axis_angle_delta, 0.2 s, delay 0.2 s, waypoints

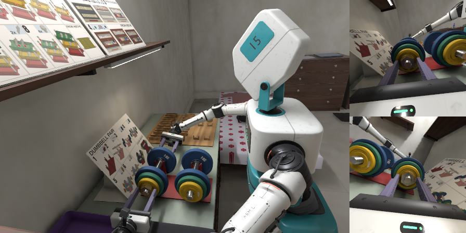R 544 -97 101, -1 100 0, 97 1 23, 60. L 544 195 103, 4 -100 -9, -100 -3 -4, 64. Base. Camera 220 764 695, 26 -88 -40, -97 -24 -10

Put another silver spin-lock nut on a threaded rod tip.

right position: -1.8 -8.5 -0.3; rotation: -0.84 0.38 -0.38 11.3
left position: -0.9 0.5 4.5; rotation: -0.07 0.99 0.12 0.3
base: 0.0 0.0 0.0
